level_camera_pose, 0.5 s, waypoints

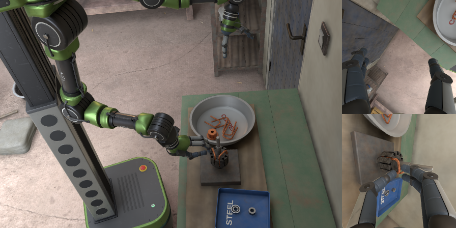R -19 1067 806, 79 58 17, 57 -81 13, 9, tips 0 -14 145, 12 13 147, -12 13 147. L 166 977 1305, 27 96 1, -84 24 -49, 126, tips 0 75 145, 12 -74 147, -12 -74 147. Base. Camera 1232, -10 72 68, 99 14 0
R495767451579558517557419513009t500500500i500500500m500500500 L541744576527596501416524451126t500500500i500500500m500500500 B500500500

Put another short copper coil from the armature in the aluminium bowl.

R502771453579559517558419513010t500499500i500500501m500501500
